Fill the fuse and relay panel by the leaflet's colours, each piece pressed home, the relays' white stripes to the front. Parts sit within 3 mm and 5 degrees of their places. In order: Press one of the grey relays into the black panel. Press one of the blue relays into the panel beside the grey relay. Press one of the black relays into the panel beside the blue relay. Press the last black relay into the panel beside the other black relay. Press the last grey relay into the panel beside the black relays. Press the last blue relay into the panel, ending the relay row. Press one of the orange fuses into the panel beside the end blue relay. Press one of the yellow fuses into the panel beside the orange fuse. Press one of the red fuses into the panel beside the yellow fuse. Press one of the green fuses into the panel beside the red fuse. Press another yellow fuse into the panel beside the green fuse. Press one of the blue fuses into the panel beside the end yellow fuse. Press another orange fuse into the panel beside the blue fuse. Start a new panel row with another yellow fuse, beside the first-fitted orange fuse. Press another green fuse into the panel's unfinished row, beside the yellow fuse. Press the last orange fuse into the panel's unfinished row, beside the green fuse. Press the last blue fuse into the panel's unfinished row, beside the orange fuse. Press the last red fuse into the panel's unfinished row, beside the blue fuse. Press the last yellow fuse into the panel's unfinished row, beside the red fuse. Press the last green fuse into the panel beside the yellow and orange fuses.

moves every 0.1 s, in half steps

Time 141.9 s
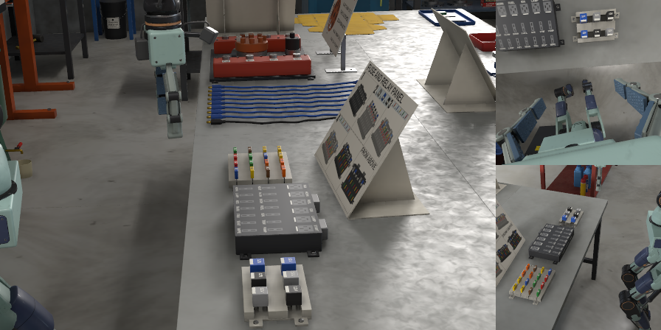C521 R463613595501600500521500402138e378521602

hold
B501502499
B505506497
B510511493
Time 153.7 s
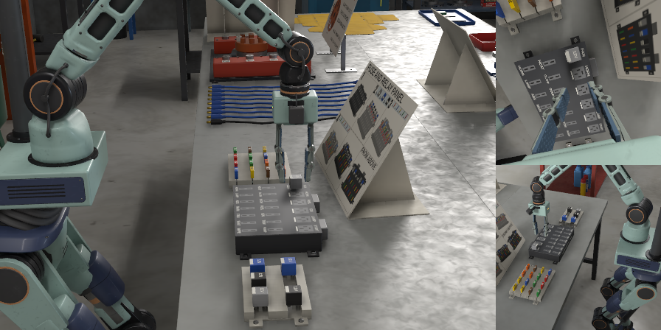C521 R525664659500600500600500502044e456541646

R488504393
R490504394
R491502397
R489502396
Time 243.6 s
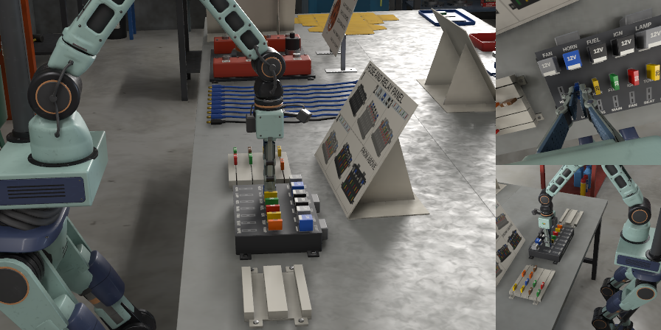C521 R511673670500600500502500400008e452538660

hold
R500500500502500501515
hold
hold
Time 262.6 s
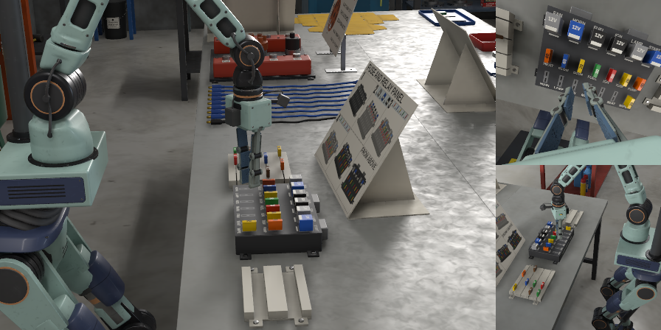C521 R500664661500600499558499419023e440530650

R501504606502466501500
R503504607502464501500
R502502608502464501500
R501502606501464498500
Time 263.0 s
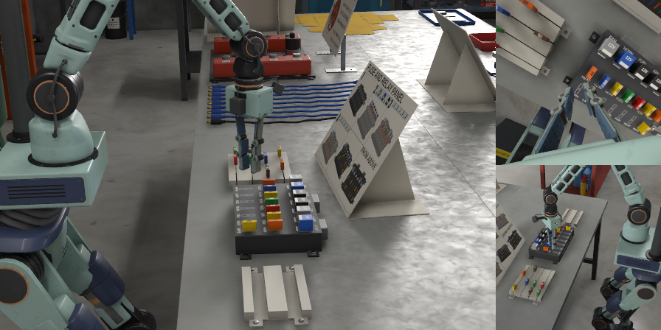C521 R500665685499600500578500437023e444533658

R503502607501464498500
R502502608502464501500
R502504608502466501500
R500504607501464498500
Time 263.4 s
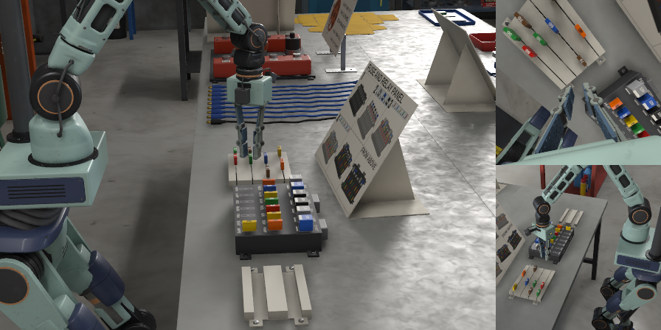C521 R501665708499600500592500460023e449537667

R500504607501464498500
R501510606502464501500
R504520600502464501500
R502528583503468499500
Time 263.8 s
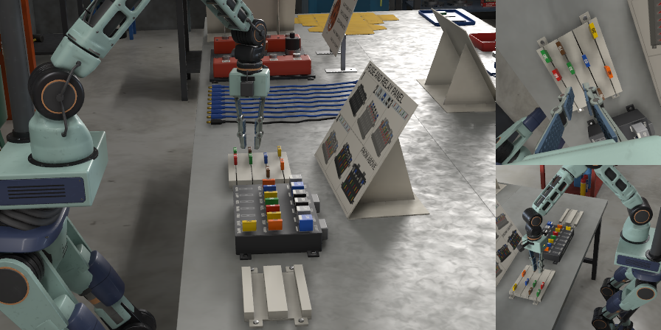C521 R501668732499600499599501487023e456546677

R500532557501470498500
R501526530501478498500
R500512512503490499500
hold
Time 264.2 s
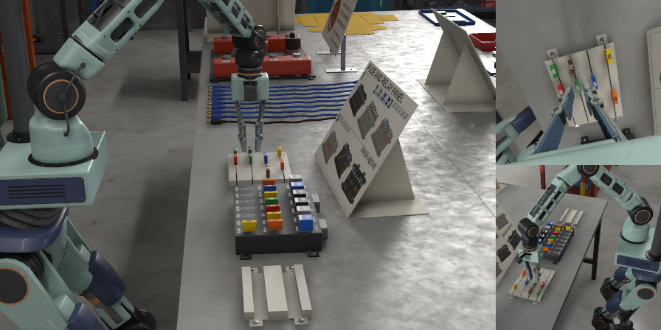C521 R501673740500600500600500503023e459551682

hold
hold
R500516500
R500530500
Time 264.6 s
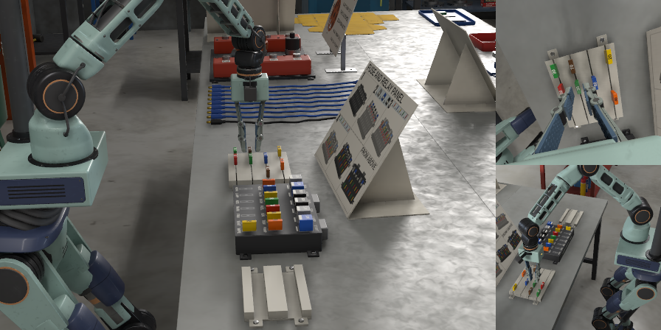C521 R501674740500600500600500503023e460551682

R500532500
R500524500500500500477
R500514500
hold
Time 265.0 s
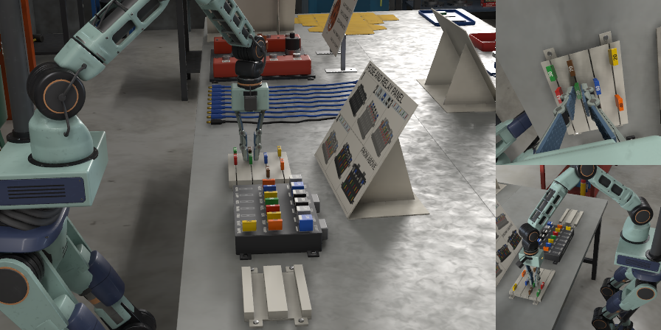C521 R501680740500600500600500503009e461554684

hold
hold
hold
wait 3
R501478498
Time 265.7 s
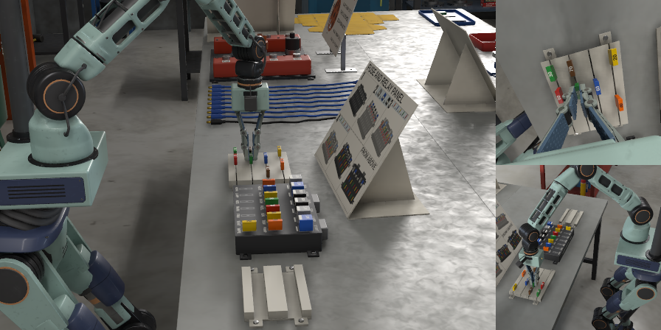C521 R501679740500600500600500503008e461554684

R501452498500504500500
R499428497500514500500
R499418490500524500500
R498430458500534500500
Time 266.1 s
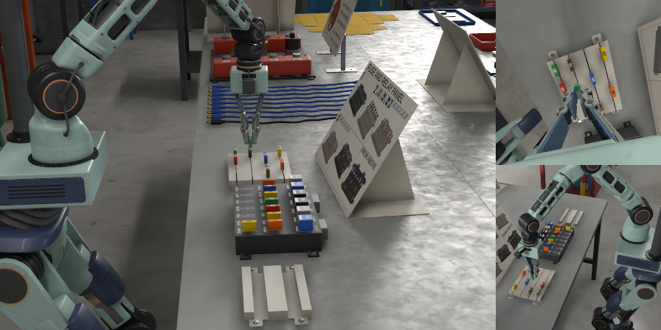C521 R501665739500600501600500493008e456547680

R501450423500538500500
R499474402499538502500
R501492395499538502500
R500504393499540502500
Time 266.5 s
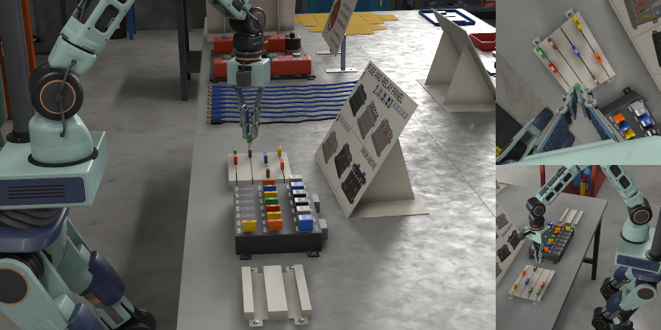C521 R501658719500600501594500465008e448537670

R501504391497540501500
R501502391497538501500
R500502393499538502500
R502502394500538500500
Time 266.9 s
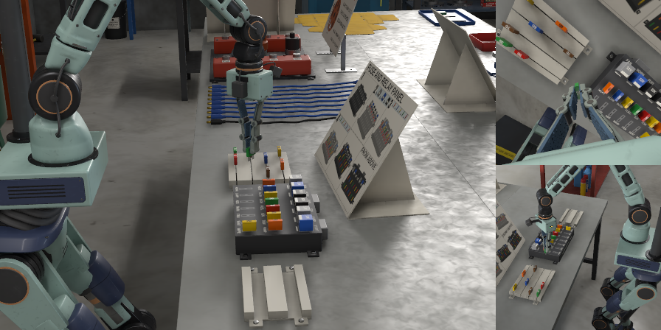C521 R501659695500600501579500438008e443532661

R502502394498538499500
R499502394497538501500
R500502393499538502500
R502502394500538500500
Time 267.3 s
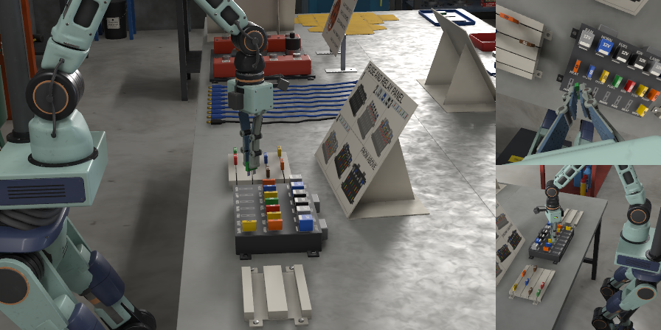C521 R501660671500600501557500418008e439530654

R501502391500540500500
R500502393497540501500
R500504393497538501500
R497512398500538500500
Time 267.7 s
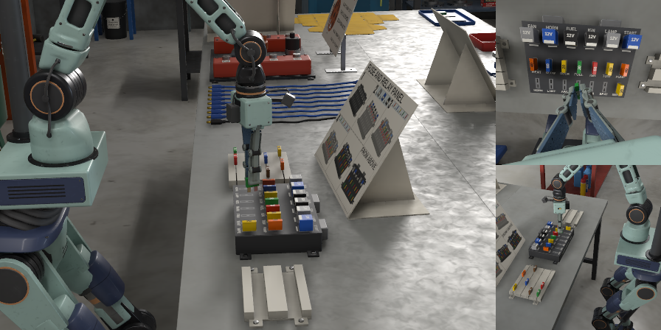C521 R501660647500600500531500405008e438529647

R494524408500538500500
R491532433497536501500
R491534463497530501500
R494522485498516499500
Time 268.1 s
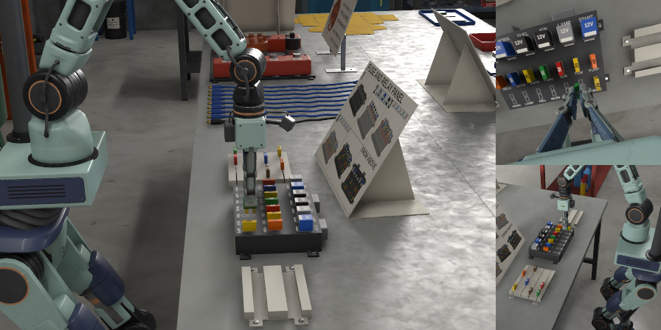C521 R499667632500600500505500400008e441531643

R498506495498506499500
hold
hold
hold
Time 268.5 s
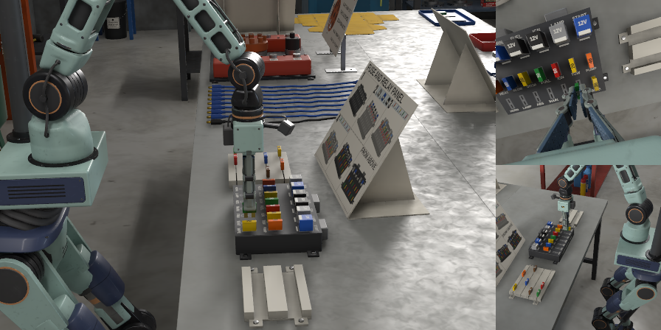C521 R499667632500600500502500400008e441532643

hold
R498510499
R497518496
R497524496
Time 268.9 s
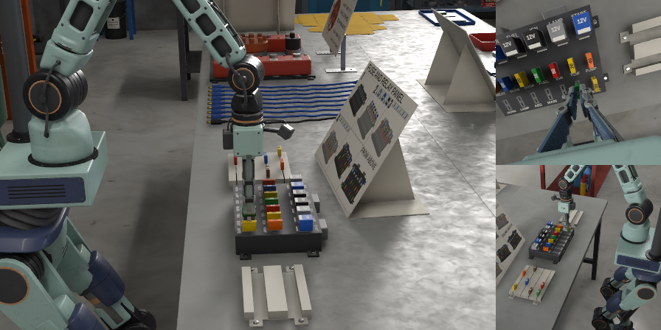C521 R499670631500600500502500400008e443532642

R498524499
R500524500
R502526501
R502524501
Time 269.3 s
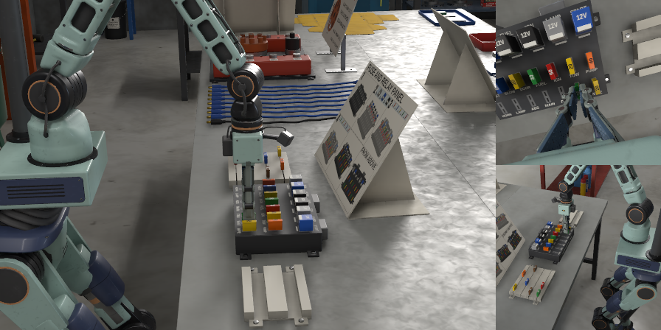C521 R499673631500600500502500400008e445534642

hold
R502508501
R502500501
hold
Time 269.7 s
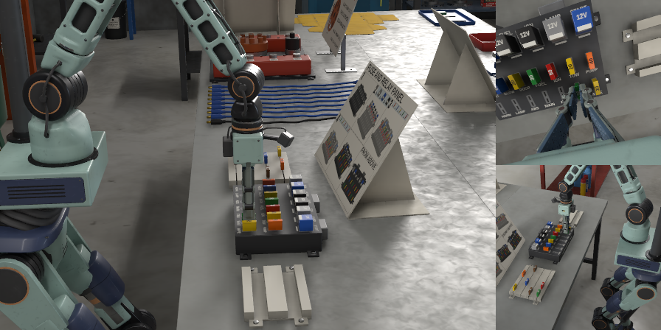C521 R499673631500600500502500400008e445534642

hold
R502500501500500500515
hold
hold
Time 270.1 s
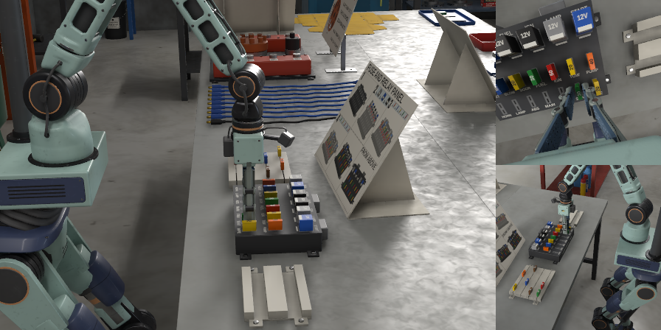C521 R499673631500600500502500400023e446534642

hold
R498496499501498498500
R500478500501486498500
R500460504500474500500
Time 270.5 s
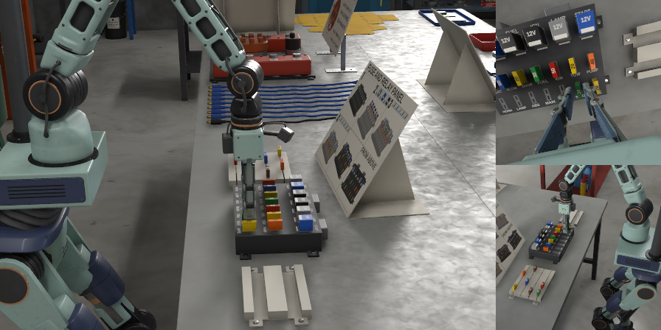C521 R499670631501600500509500400023e444533642

R507456529499468502500
R516462559502464501500
R519480581500462500500
R521494591500460500500
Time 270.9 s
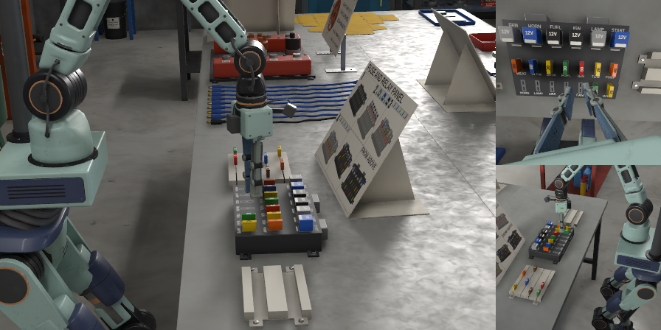C521 R502663645501600500536500407023e440530645

R521504598500460500500
R522504597500462500500
R522502597502462501500
R522504597502462501500
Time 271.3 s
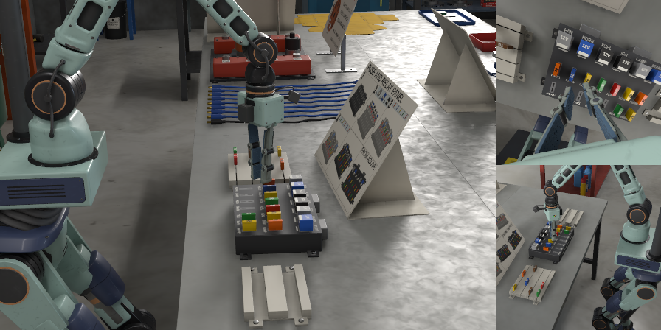C521 R507664667500600500562500422023e444533651

R523504595500462500500
R522502597501462498500
R523502599503460499500
R522504597500462500500
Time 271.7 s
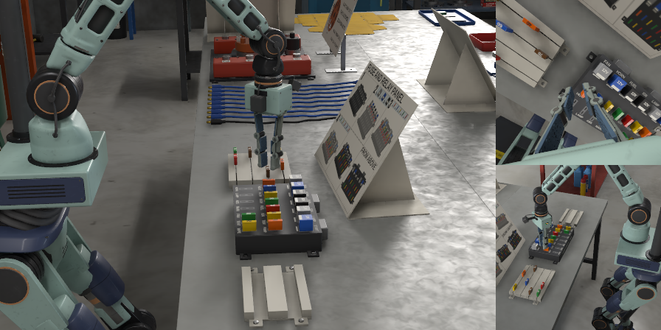C521 R512665688500600500583500444023e451537658

R523504595500462500500
R522504597503462499500
R522504597503462499500
R522508597501462498500
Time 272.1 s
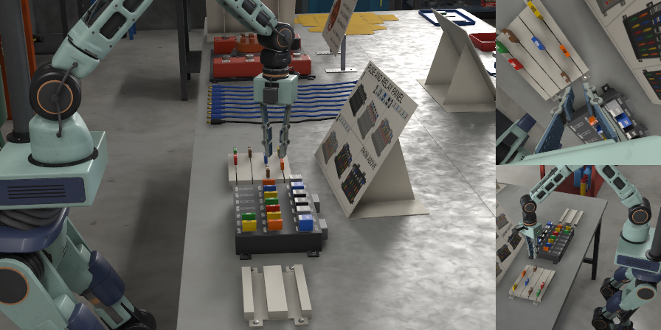C521 R517666710500600500595500470023e458544666

R523516595501460498500
R521526587501462498500
R514530565501464498500
R509530542501470498500
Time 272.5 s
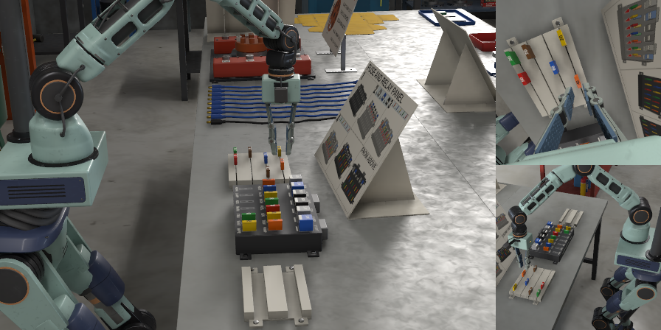C521 R521671726500600499600500497023e465554675

R504518518503484499500
R502506505502494501500
hold
hold
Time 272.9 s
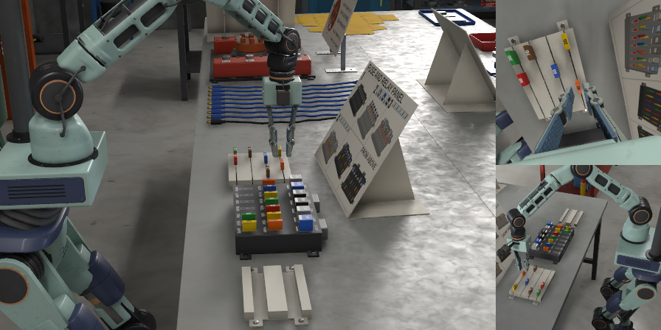C521 R521673728499600500600501503023e467557676

R503516499
R503530499
R503534499
R500526500501500498477
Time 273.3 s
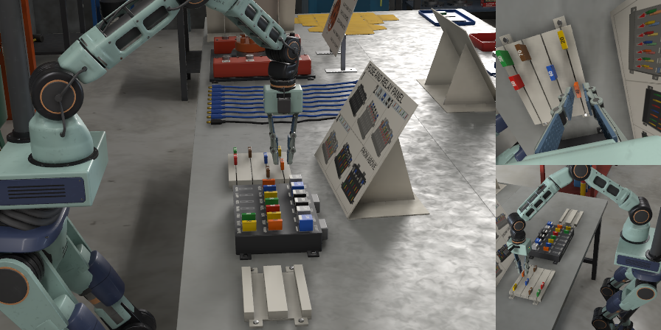C521 R522679728500600500600500502023e468559677

R500512500
hold
hold
hold
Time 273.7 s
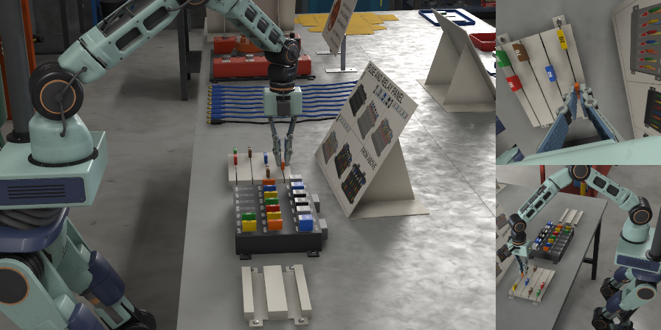C521 R521679728500600500600500502008e469560677

R500478500
R500454500500504500500
R498432499500514500500
R498426492499526502500
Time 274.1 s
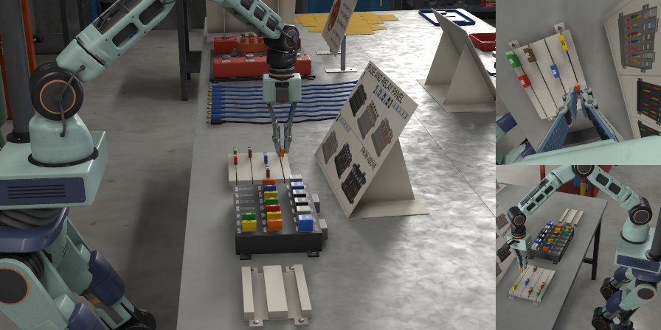C521 R521668727501600501600500495008e466555676

R493432471499534502500
R488444448500538500500
R483468427500538500500
R478488415499538502500
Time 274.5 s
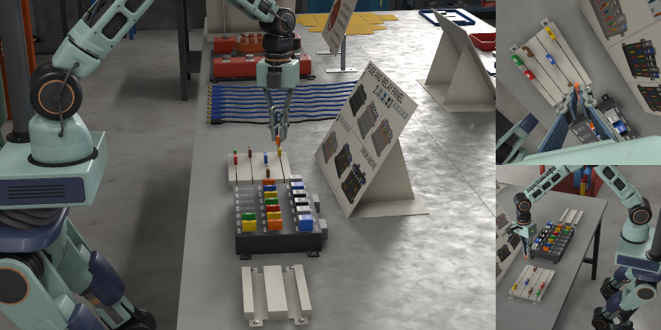C521 R518658715501600501594499467008e458545670

R478502412499538502500
R479502413499538502500
R479502413499538502500
R479502413499538502500
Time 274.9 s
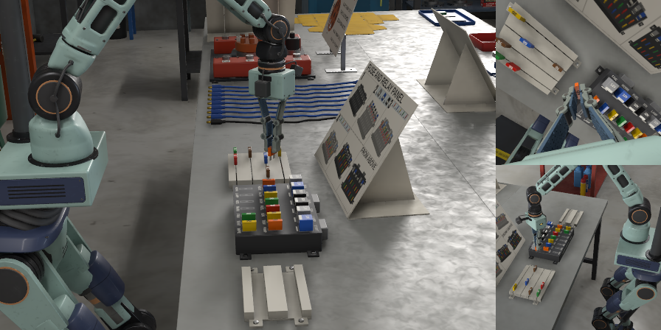C521 R514659695500600501581500441008e451538662

R479502413498538499500
R478502412497538501500
R478502412499538502500
R480502411499540502500
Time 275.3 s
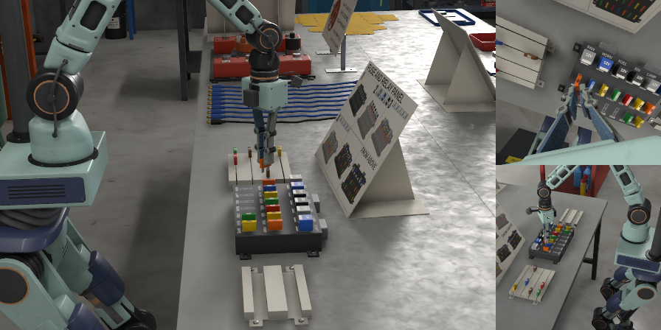C521 R509659676500600500560500420008e445533656

R479502413500540500500
R479502413500538500500
R479502413499538502500
R479504413499538502500
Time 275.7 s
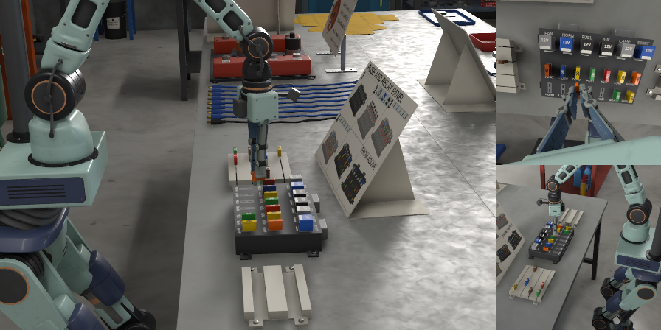C521 R504660657500600501534501406008e440530651

R476514418500538500500
R477524426498538499500
R481532444497536501500
R485532469499528502500
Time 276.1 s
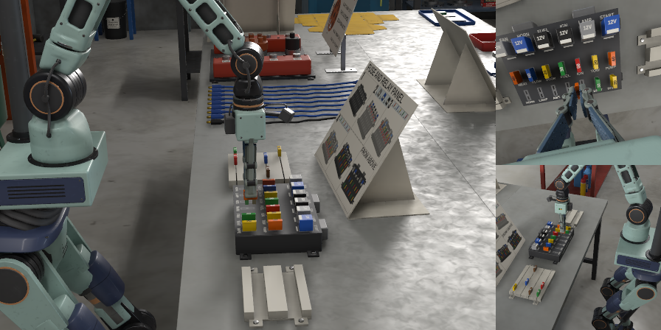C521 R500666642500600500507500400008e440530647

R492520486500516500500
R497506496498506499500
R500500500
hold
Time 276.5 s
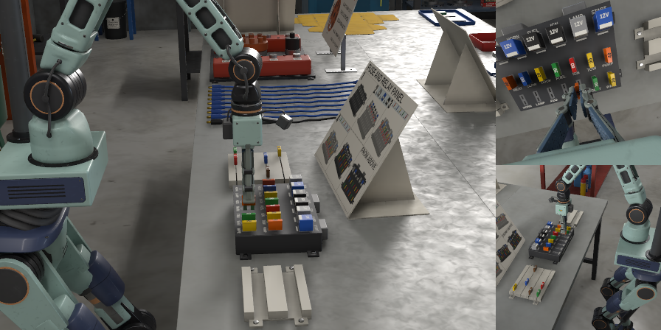C521 R499667641500600500502500400008e441531647

hold
R499508497
R498516495
R498520495
